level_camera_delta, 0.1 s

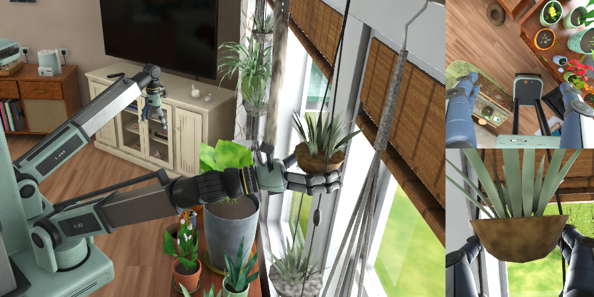R 233 429 724, 97 -25 1, 1 0 -100, 96, tips 0 -57 146, 12 53 146, -12 58 147. L -291 804 1697, 0 100 0, 72 0 -70, 126, tips 0 75 145, 12 -74 147, -12 -74 147. Camera 1258, 2 48 88, 100 -3 0

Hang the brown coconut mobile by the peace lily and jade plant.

R502496500500500508485t500532500i500473500m500475502 L500500500500500500500
